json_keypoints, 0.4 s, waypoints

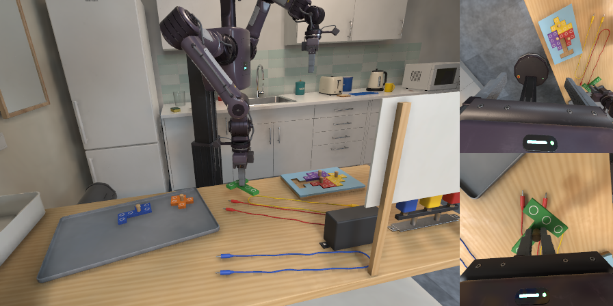R 223 -448 112, 1 0 -100, -17 99 0, 15. L 435 -41 478, 0 0 -100, 0 -100 0, 110. Base. Camera 465 -1263 538, -31 89 -35, 95 31 -5
{"right": {"points": [222.1, -447.8, 231.9, 225.7, -465.0, 111.8, 219.9, -430.2, 111.9]}, "left": {"points": [435.6, -40.9, 598.2, 435.4, -105.5, 478.0, 435.4, 24.5, 478.4]}, "base": [0.0, 0.0, 0.000]}

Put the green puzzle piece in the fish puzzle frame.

{"right": {"points": [295.3, -376.1, 231.0, 301.3, -383.8, 111.0, 289.9, -367.4, 111.0]}, "left": {"points": [436.0, -41.4, 598.0, 435.8, -106.1, 477.8, 435.8, 23.9, 478.1]}, "base": [0.1, 0.1, 0.000]}
